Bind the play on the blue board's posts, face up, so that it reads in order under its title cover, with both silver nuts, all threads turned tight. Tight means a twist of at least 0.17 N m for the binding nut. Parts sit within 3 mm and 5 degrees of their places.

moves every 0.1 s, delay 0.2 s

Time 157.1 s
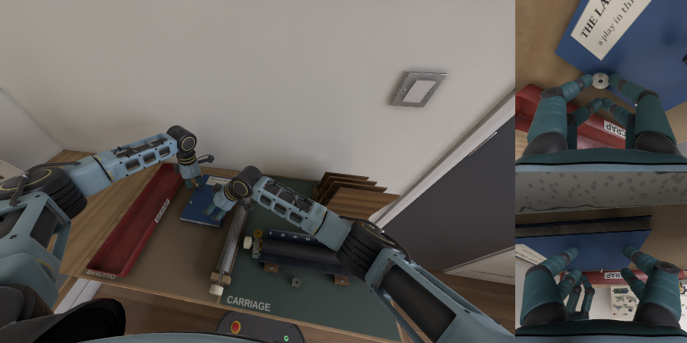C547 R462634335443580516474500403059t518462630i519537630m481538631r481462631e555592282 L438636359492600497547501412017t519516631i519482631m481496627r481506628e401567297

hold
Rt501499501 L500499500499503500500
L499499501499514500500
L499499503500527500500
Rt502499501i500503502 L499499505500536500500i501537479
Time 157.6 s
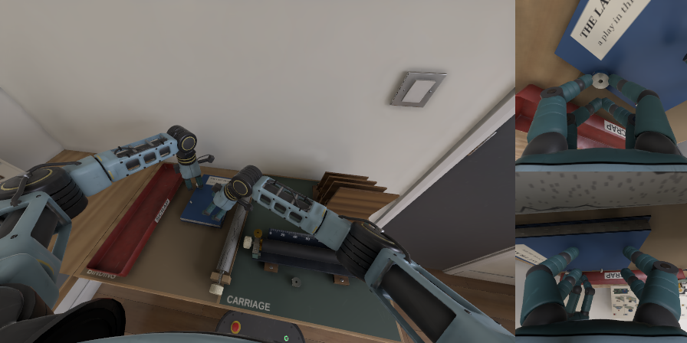C547 R462634335443581515474500403059t518462631i519537631m481538631r481462631e555591282 L438635359492600497545501411017t519516631i519482631m481496627r481506628e401567297

L499499505500538500500
L500499503500527500500
L500499501500514500500
Ri500504501 Li501537478
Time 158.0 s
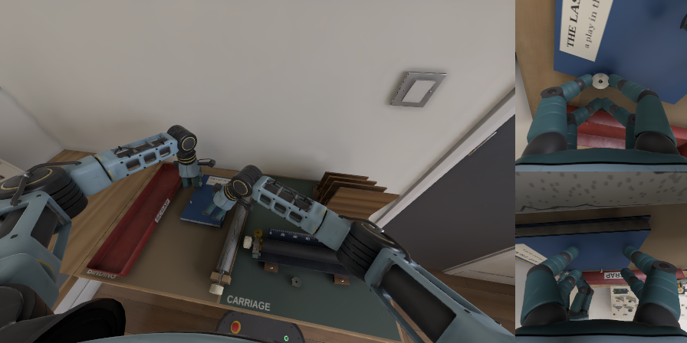C547 R462634335443581515474500403058t518462631i519537631m481538631r481462631e555591283 L437635361491600500507501400017t519516631i519482631m481496627r481506628e401567298

hold
Lt499477489i501537478
Li501537478
Ri500504501 Li501537478
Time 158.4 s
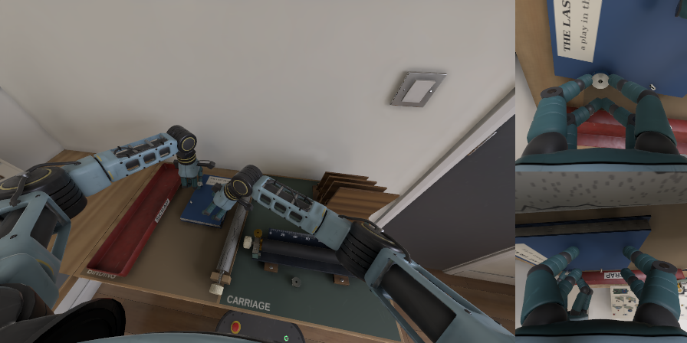C547 R462634335443581515474500403058t518463631i519537631m481538631r481462631e555591283 L437635361491600501500501400017t519516631i519482631m481496627r481506628e401567297

Rt502498500 L501499500499503500500i501537478e502496503
L501499502499513500500i501537478
L501499504499525500500i501537478
Ri500505501 L501499505500534500500i501537478
